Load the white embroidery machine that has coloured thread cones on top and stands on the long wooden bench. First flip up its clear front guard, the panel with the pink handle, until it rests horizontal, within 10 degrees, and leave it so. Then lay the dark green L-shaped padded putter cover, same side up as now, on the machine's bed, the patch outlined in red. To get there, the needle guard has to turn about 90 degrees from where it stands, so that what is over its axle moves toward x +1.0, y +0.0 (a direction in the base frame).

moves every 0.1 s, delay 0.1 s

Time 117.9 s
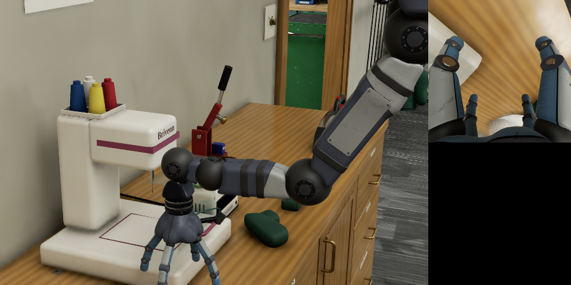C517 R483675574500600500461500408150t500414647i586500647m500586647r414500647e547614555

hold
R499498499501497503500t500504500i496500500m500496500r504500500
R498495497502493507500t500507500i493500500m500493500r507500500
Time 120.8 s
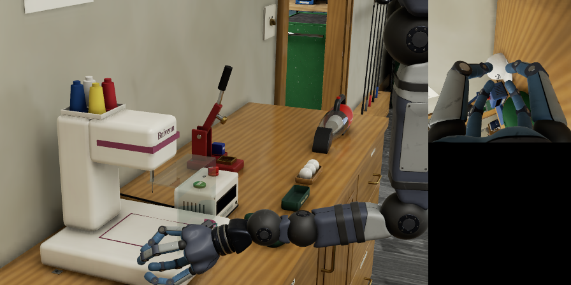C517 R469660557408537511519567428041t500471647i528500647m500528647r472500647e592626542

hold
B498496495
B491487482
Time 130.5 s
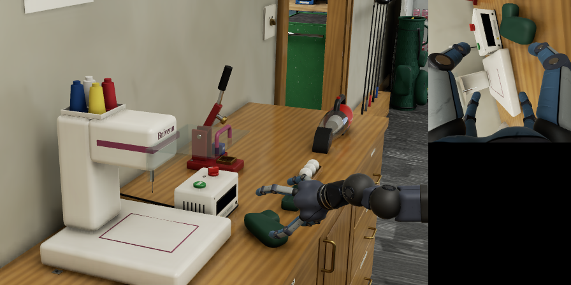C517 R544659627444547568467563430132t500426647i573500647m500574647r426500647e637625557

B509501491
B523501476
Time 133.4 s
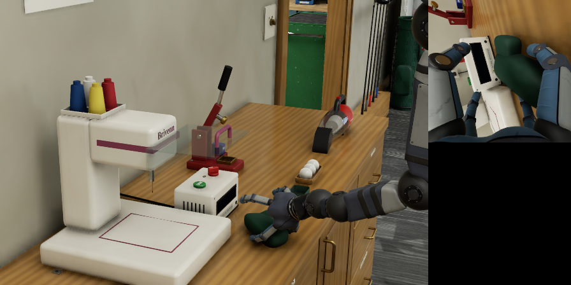C517 R536682665455547576456563436121t500426647i562500648m500562648r426500647e609626576

Ri481500500m500482500
Ri482500499m500482499
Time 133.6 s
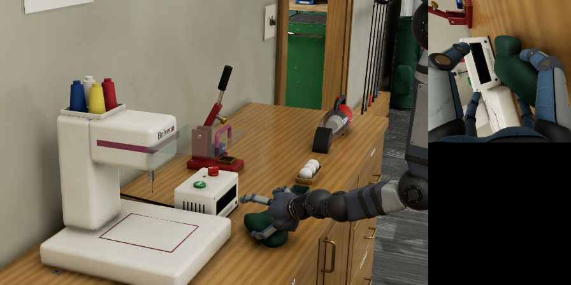C517 R536682665455547576456563436115t500426647i556500650m500556649r426500647e609626576

Ri482500499m501482499
Ri482504498m504482498
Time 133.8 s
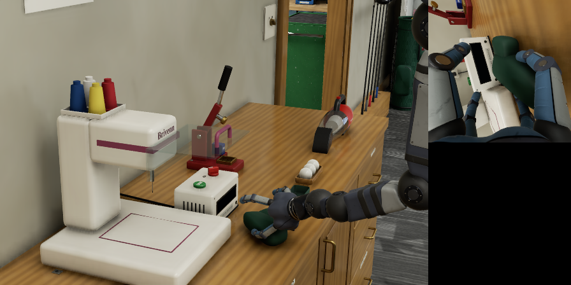C517 R536682665455547576456563436110t500426647i551496649m496551649r426500647e609626576

Ri482509498m509482498
Rm511483498
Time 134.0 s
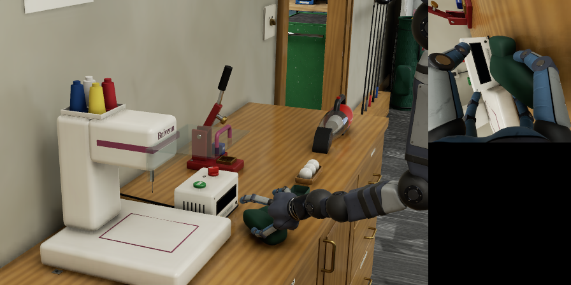C517 R536682665455547576456563436107t500426647i548494649m495549649r426500647e609626576

Ri485511498
Rm511484497
hold
R500498500
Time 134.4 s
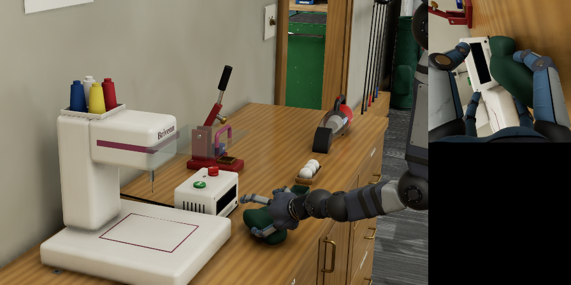C517 R536682665455547576456563436107t500426647i549494649m495549649r426500647e609626576

R500488500
R500477500
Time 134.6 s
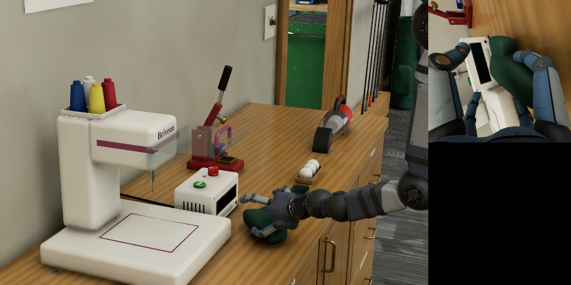C517 R536681665455547576456563436107t500426647i549494649m495549649r426500647e610626576

R500466499
R498460497500499500500
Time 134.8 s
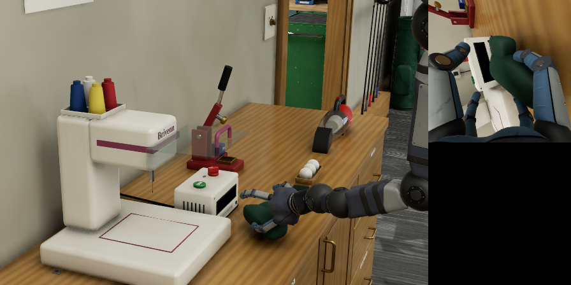C517 R536675665455547576456563436107t500426647i549494649m495549649r426500647e612626575

R491462488500496500500
R484468478500493500500
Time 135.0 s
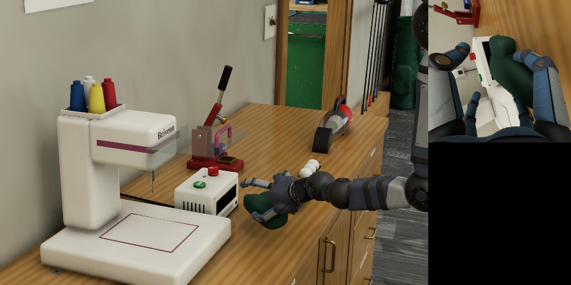C517 R535666664454547575457563435107t500426647i549494649m495549649r426500647e614626573

R477480468500490500500
R472492462500489500500
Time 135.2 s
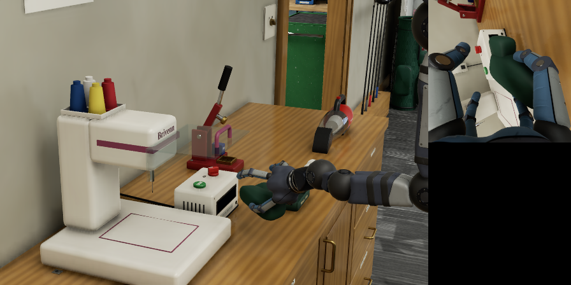C517 R531660658450547572461562432107t500426647i549494649m495549649r426500647e616626573

R468499459500488500500
R467500459500487501500
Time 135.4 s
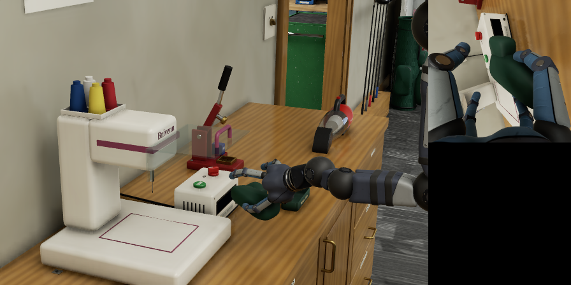C517 R525659649444547568467562429107t500426647i549494649m495549649r426500647e616626573

R466500461500487501500
R463500464500487500500
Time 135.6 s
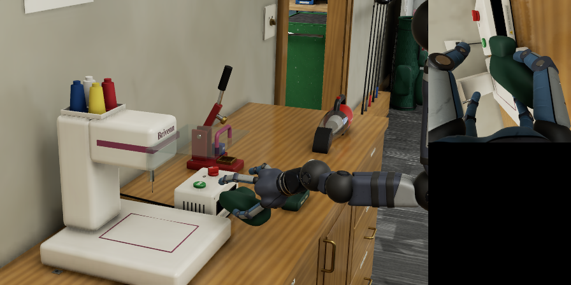C517 R518659640437547562474562426107t500426647i549494649m495549649r426500647e616626574

R459500467500487500500
R458500471500487500500
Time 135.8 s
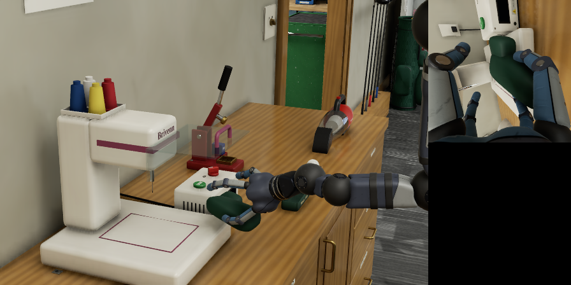C517 R509659632432547556481563424107t500426647i549494649m495549649r426500647e612626575

R460499476500489500500
R463499481500491500500
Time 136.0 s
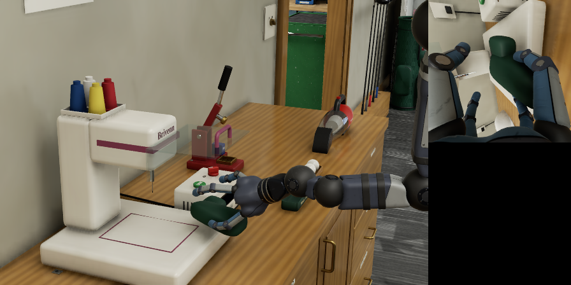C517 R500659626427547550488563423107t500426647i549494649m495549649r426500647e607626576

R471500487499493500500
R481500492499495500500
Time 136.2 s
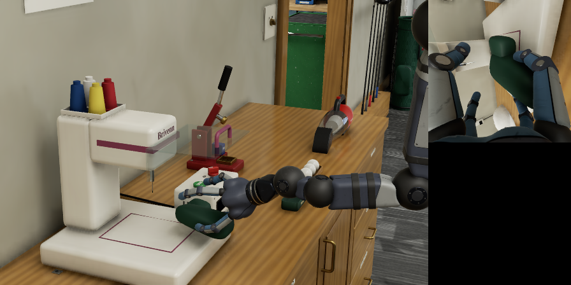C517 R492659622424547545492563423107t500426647i549494649m495549649r426500647e603626577

R491500496500497500500
hold
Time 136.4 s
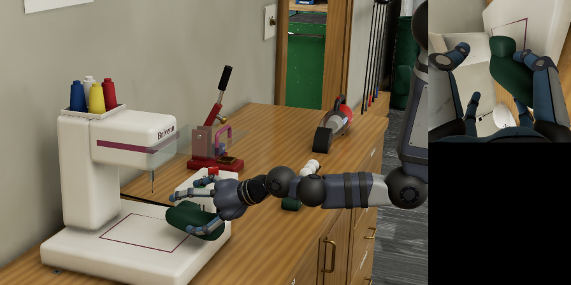C517 R489659621423547543495562422107t500426647i549494649m495549649r426500647e601625577

hold
hold
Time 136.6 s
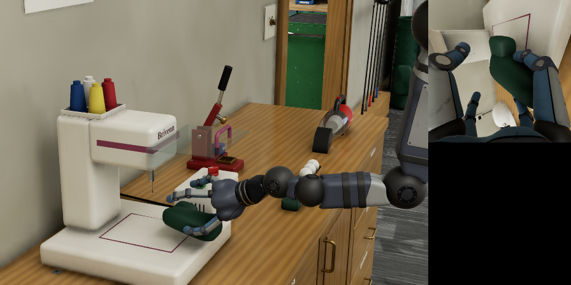C517 R489659620423547543495563422107t500426647i549494649m495549649r426500647e601625577

hold
R490502507
R479505514
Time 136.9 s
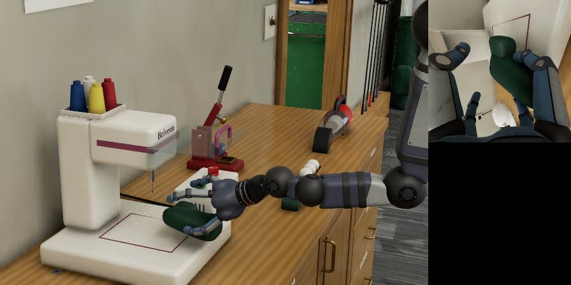C517 R489659621423547542495562422107t500426647i549494649m495549649r426500647e600625578

R468506519
R465507521
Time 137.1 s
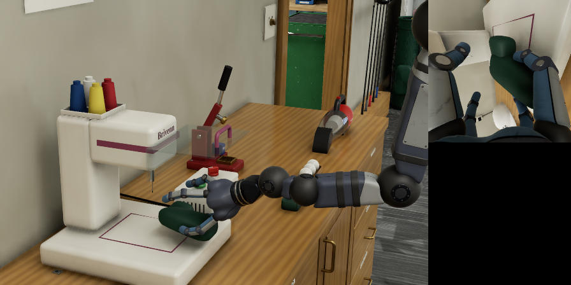C517 R483660624422547543495563422107t500426647i549494649m495549649r426500647e593624580

R463506521
R466506520
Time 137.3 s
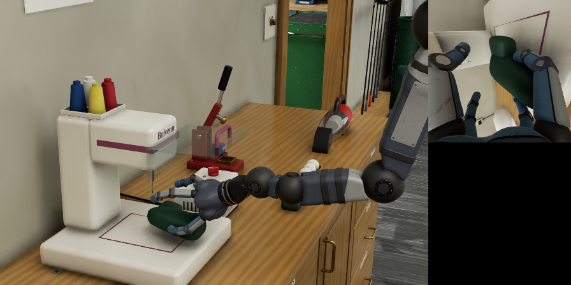C517 R477662628422547543495563422107t500426647i549494649m495549649r426500647e588623581

R471506517
R475507514
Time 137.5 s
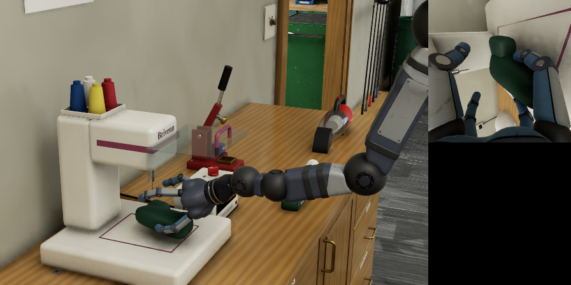C517 R468664633422547543495563422107t500426647i549494649m495549649r426500647e576618586

R484509509
R493510504
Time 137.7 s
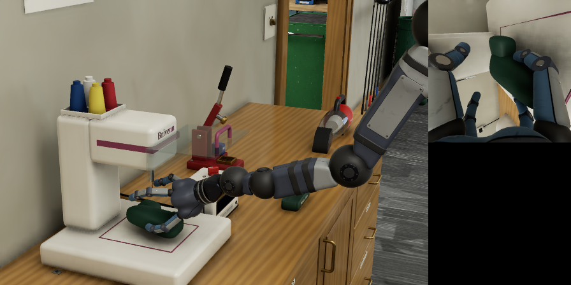C517 R463665636422547543495563422107t500426647i549494649m495549649r426500647e570615588

R499507500
hold
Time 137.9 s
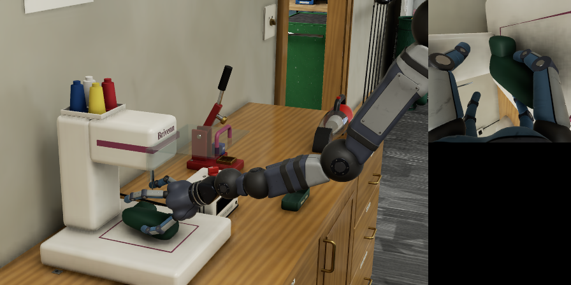C517 R462667636423547542495563422107t500426647i549494649m495549649r426500647e569614588

hold
hold
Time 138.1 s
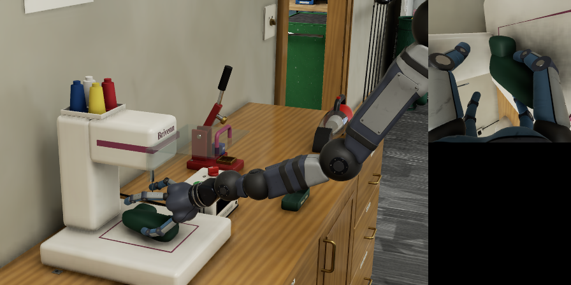C517 R462667636422547542495562422107t500426647i549494649m495549649r426500647e569614588

Ri512500500m500512500
Ri519500499m500519499
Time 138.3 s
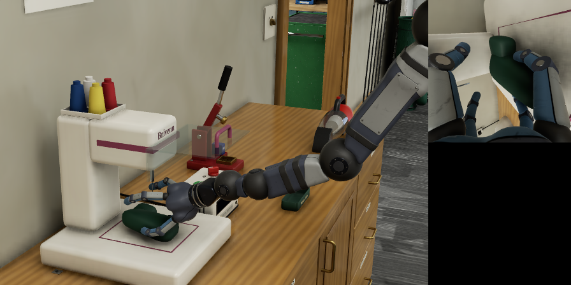C517 R462667636422547542495562422108t500426647i550495650m495550649r426500647e569614588

Ri519500499m500519499
Ri519501497m501519497
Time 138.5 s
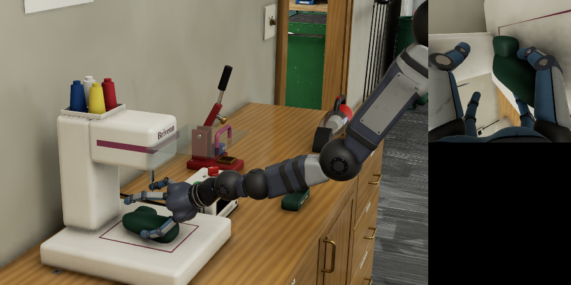C517 R462667636422547543495563422122t500426647i564495649m495564649r426500647e569614588

Ri511503498m503511498
Ri505504498m503505499
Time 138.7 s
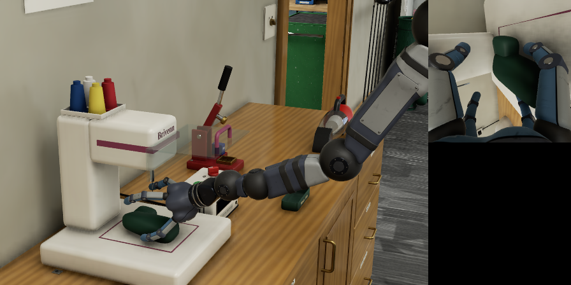C517 R462667636422547543495563422130t500426647i572496648m496572647r426500647e569614588

Ri500503499m503500500
Ri499502499m502499500
hold
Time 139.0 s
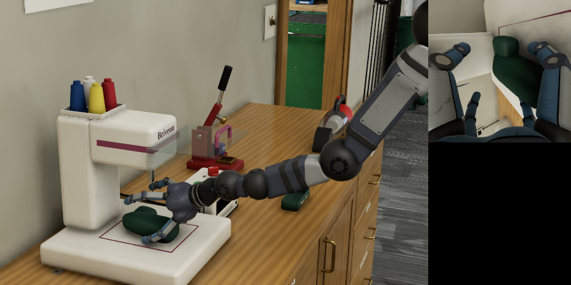C517 R462667636423547543495563422131t500426647i573499647m499573647r426500647e569614588

Ri500501500
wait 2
R509498495
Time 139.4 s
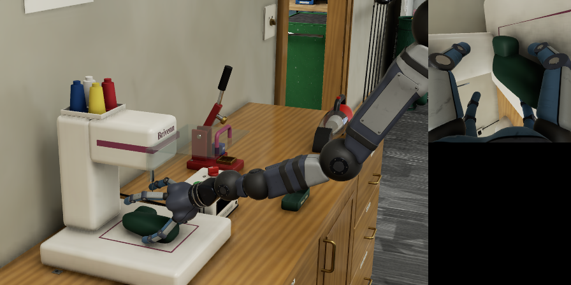C517 R462667636423547543495563422131t500426647i573500647m500572647r426500647e569614588

R518495490
R527494485
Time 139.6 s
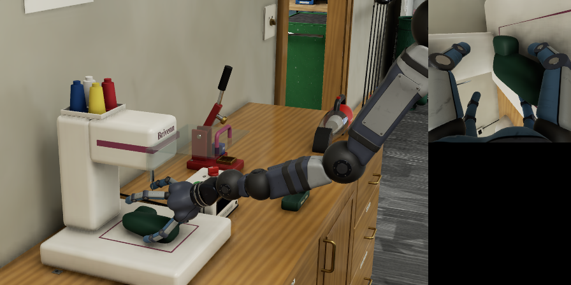C517 R466667634423547542495562422131t500426647i573500647m500572647r426500647e574617586

R529491484
R533492482
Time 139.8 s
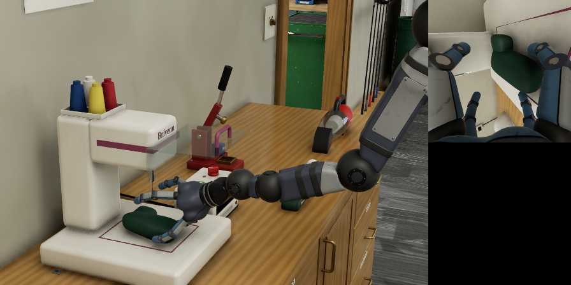C517 R472664631423547542495562422131t500426647i573500647m500572647r426500647e582621583

R534491481
R537491480
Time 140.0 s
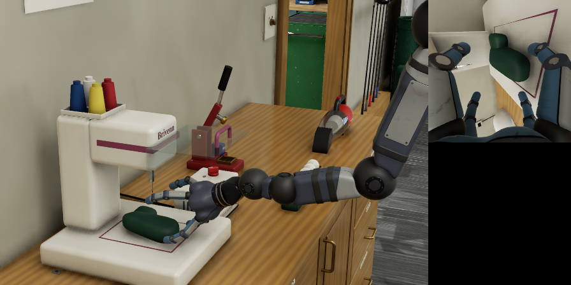C517 R479663627423547542495562422131t500426647i573500647m500572647r426500647e591624580

R540491478
R541491477
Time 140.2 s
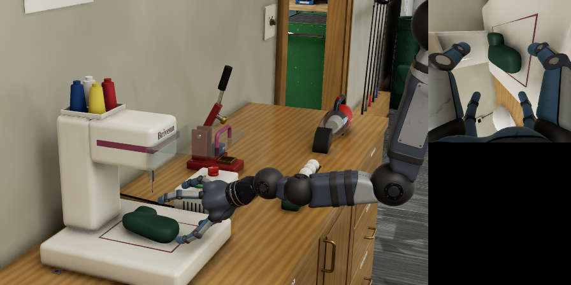C517 R488661622423547542495562422131t500426647i573500647m500572647r426500647e600625578

R540491477
R536492480
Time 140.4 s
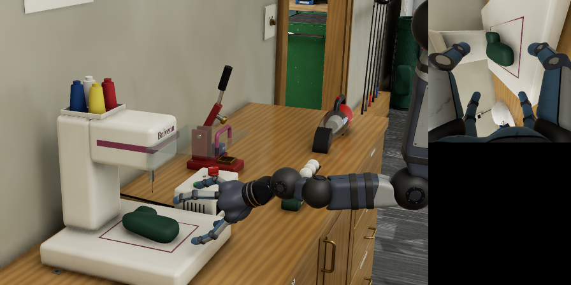C517 R497659617423547542495562422131t500426647i573500647m500572647r426500647e610626576

R530494484
R522495488
